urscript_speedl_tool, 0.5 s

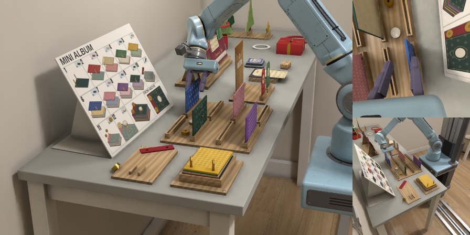R 29 596 1718, -20 80 -56, -94 0 33, 34. Camera 683, -1 38 93, 100 2 0

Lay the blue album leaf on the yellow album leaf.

speedl(in_tool([-0.001, 0.000, 0.000, 0.00, 0.00, 0.00]), a=5)
rq_move(255)
